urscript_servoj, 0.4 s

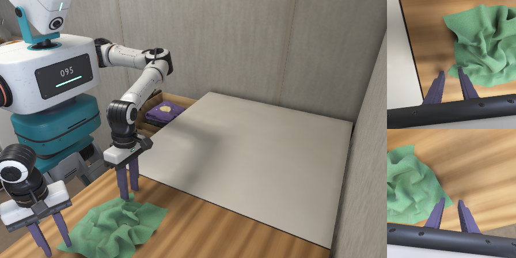R joints 85 71 -88 113 -92 84 69, 414 -330 814, 3 6 -100, -47 -88 -6, 35. L joints 94 -2 -99 76 -84 78 80, 442 -95 814, 0 -7 -100, 4 -100 7, 36. Torso joints 269. Base. Camera 935 -567 1417, -43 75 -51, 87 49 -1
servoj([1.4771, 1.2445, -1.5346, 1.9679, -1.5978, 1.4727, 1.2114]) # right
rq_move(185) # right
servoj([1.6334, -0.0378, -1.7236, 1.3292, -1.4589, 1.3654, 1.3886]) # left
rq_move(183) # left
set_torso([0.269])
set_base([0.000, 0.000, 0.0000])

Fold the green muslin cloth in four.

servoj([1.4728, 1.2340, -1.5353, 1.9638, -1.5992, 1.4657, 1.2196]) # right
rq_move(220) # right
servoj([1.6303, -0.0562, -1.7266, 1.3083, -1.4595, 1.3669, 1.3864]) # left
rq_move(216) # left
